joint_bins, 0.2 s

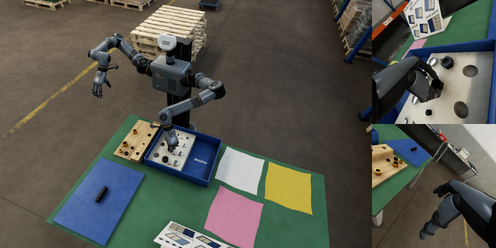R joints 80 129 -63 123 -71 63 -162, 429 -331 1060, 0 0 -100, 100 0 0, 96, tips 17 -13 122, 29 106 123, 6 107 125, -18 107 121. L joints 105 73 -107 118 69 -83 119, 594 254 919, 0 0 -100, -62 -79 0, 13, tips 16 -25 123, 25 -65 125, 6 -45 64, -14 -43 56. Torso joints 534. Base. Camera 1229 587 1985, -61 -23 -76, -38 92 3

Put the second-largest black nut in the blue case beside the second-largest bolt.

128 128 128 128 128 128 128 255 128 128 128 128 128 128 128 128 128 128 128 128 127 128 128 128 127 129 129 0 128 128 128 128 128 128 128 128 128 128 128 128 128 128 128 128
